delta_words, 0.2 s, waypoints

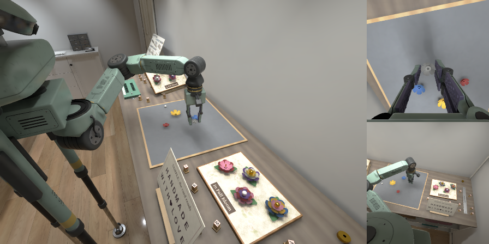R 36 455 655, 0 100 0, -99 0 -16, 33. Base. Camera 1406, -2 58 81, 100 4 0

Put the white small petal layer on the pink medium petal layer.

R right 24 near 52 ccw 2 close 1 B500500500
